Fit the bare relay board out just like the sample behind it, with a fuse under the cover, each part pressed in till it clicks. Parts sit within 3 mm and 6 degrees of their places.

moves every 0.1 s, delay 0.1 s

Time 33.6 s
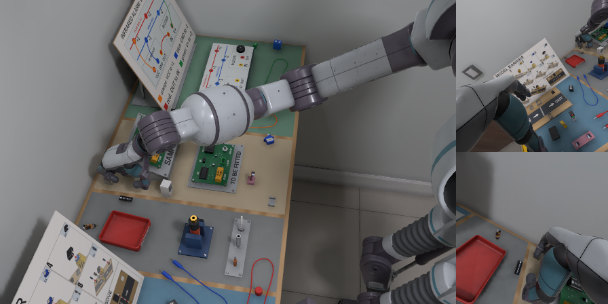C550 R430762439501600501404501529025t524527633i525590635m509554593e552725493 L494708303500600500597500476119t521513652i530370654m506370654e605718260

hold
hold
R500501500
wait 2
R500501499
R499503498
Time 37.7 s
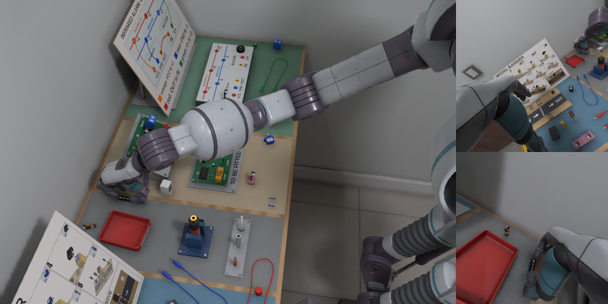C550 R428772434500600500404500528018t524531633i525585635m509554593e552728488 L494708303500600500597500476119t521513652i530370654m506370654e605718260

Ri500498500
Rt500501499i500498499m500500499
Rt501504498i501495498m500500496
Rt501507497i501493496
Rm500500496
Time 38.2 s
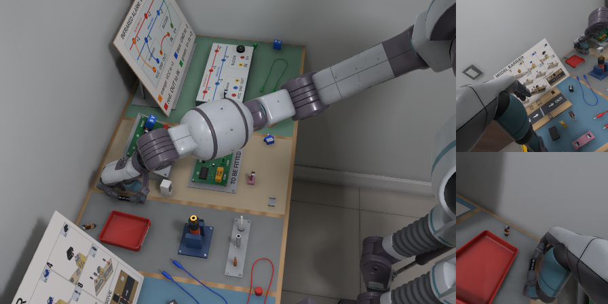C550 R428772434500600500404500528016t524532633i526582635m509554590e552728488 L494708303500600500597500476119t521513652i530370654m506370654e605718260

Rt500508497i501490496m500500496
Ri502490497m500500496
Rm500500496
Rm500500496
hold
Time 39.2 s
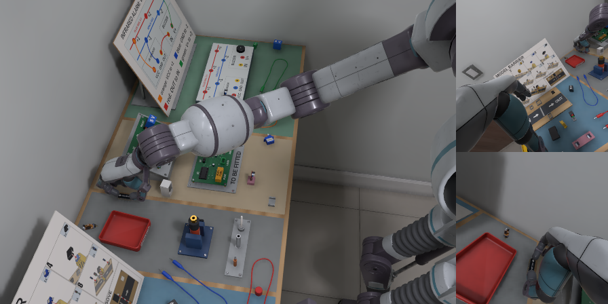C550 R430767434500600500403500524016t525532634i526582636m509555580e552727489 L494708303500600500597500476119t521513652i530370654m506370654e606718260

R534477514500471499500
R535482514499467499500e520488553
R535488513499465498500
R534493514499465498500
R534496513499466498500
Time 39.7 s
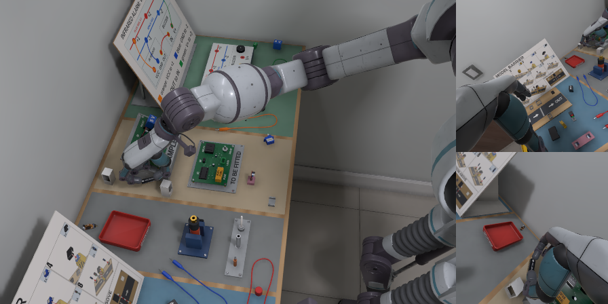C550 R446758440500600501404500472017t525532634i526582636m509556578e562724512 L494708303500600500597500476119t521513652i530370654m506370654e606718260

R534499513499466498500
R534500513499465498500
R535503514499465497500
R536505514499466497500
R538507514499467498500
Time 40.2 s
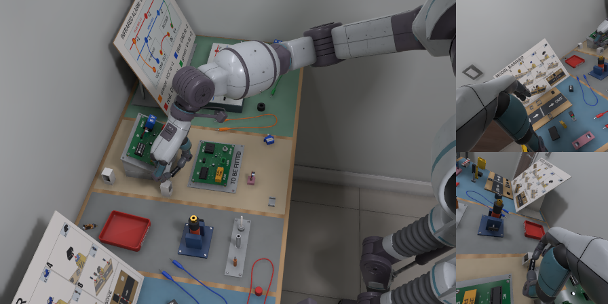C550 R464758447500600502435502424017t525532634i526582636m509556578e570716529 L494708303500600500597500476119t521513652i530370654m506370654e606718260

R540511514499468498500
R535514513499474498500
R525516510499483498500
R514513506500491498500
R506508503
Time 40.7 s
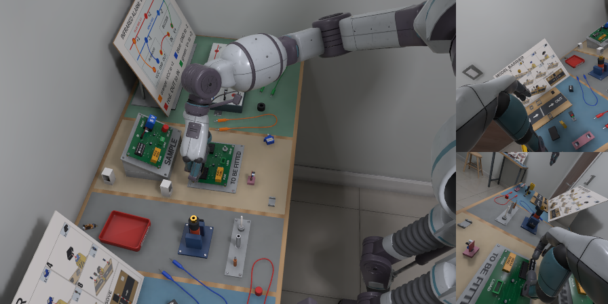C550 R479764452500600501473501404017t525532634i526582636m509556578e577714537 L494708303500600500597500476119t521513652i530370654m506370654e606718260

hold
hold
hold
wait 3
R501501500
R501503499499502501500
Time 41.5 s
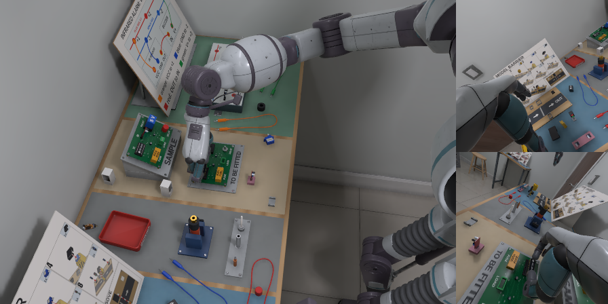C550 R480765453501600502474502403017t525532634i526582636m509556578e578714537 L494708303500600500597500476119t521513652i530370654m506370654e605718260

R501505499
R501506500499501501500
R500506500
R500507500
R500507500
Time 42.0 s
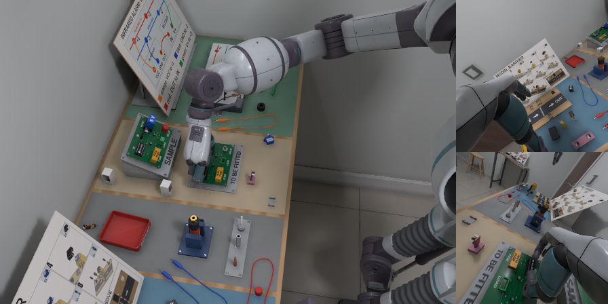C550 R480767453500600500473501404017t525532634i526582636m509556578e579715537 L494708303500600500597500476119t521513652i530370654m506370654e605718260

R500507500
R500500500
hold
hold
hold
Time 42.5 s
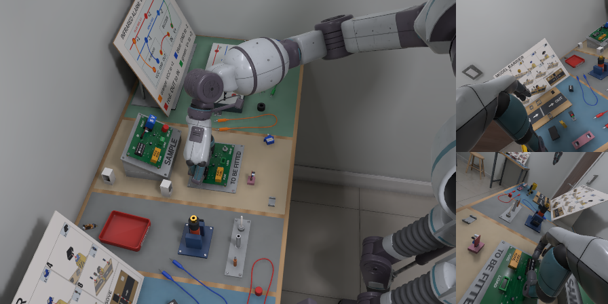C550 R480768453500600500473500404017t525532634i526582636m509556578e579715537 L494708303500600500597500476119t521513652i530370654m506370654e606718260

hold
hold
R500502500t501513495i502485493m500500501
R500503500t501519492i503480490
R500505500
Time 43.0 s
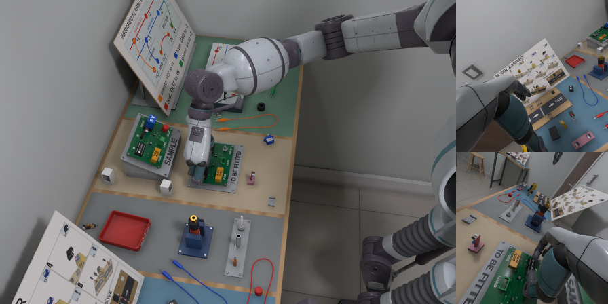C550 R480768453500600500473500404017t525532634i526582636m509556579e580715537 L494708303500600500597500476119t521513652i530370654m506370654e605718260

R500507500t502520492
R500508500
R500510500m500500499
hold
hold
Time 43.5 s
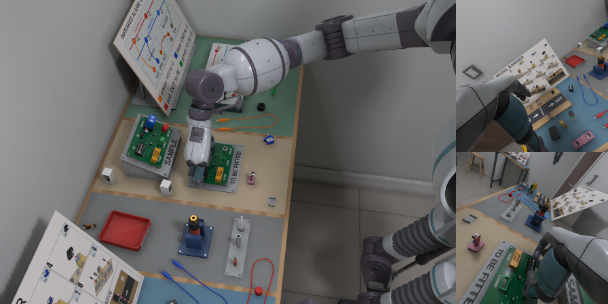C550 R481768453500600500473500404017t525532634i526582635m509556579e580716537 L495708303500600500597500476119t521513652i530370654m506370654e606718260

hold
R500506500t501510496i502489496
R500503500t500501500i500499500
R500502500t500499500i500501500
hold
Rt500498500i500502500
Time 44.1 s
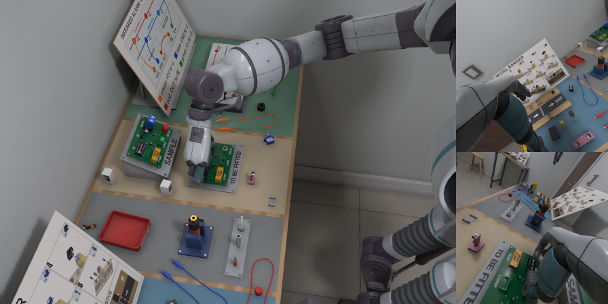C550 R481768453500600501473501404017t525532633i526582635m509556578e580716537 L494708303500600500597500476119t521513652i530370654m506370654e606718260

Rt500498500
Rt500496500i499504500
Ri499504500
Rt500499500i499504500m500499502
Rt500501500i500501500m500499507
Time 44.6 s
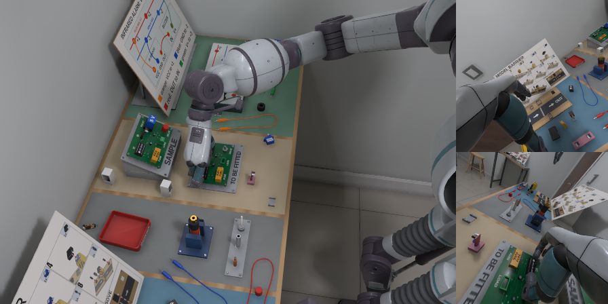C550 R481768453500600500473501404024t524527633i525587635m509556578e580716537 L494708303500600500597500476119t521513652i530370654m506370654e605718260

Rm500498509
Rm500499509
Rm500500507
Rm500501505
hold
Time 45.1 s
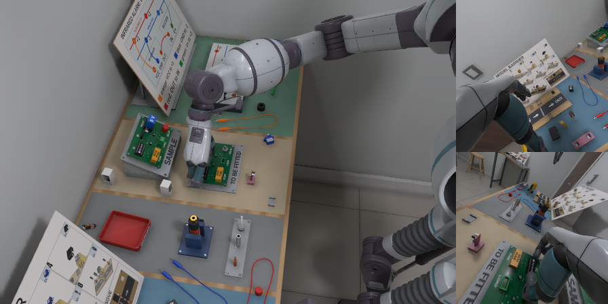C550 R481768453500600500473500404022t524529633i525588635m509554590e580716537 L494708303500600500597500476119t521513652i530370654m506370654e605718260

R500496500
R500488500m500500501
R500481500
R500479500
R500483500
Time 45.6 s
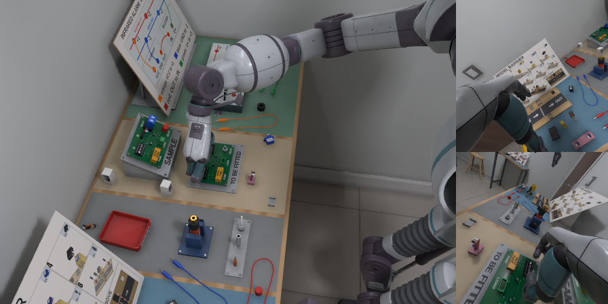C550 R481763453500600501473500404022t524529633i525588635m509554593e579714538 L494708303500600500597500476119t521513652i530370654m506370654e605718260

hold
R500498500500500500500
hold
hold
hold
Re503511492
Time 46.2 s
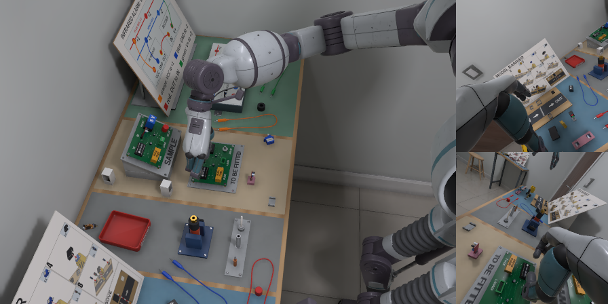C550 R480760453500600500473500404022t524529633i525588635m509554593e579713538 L494708303500600500597500476119t521513652i530370654m506370654e605718260

Re507524483
R500501499e509532475
Re508531473
Re507530471
Re506530469
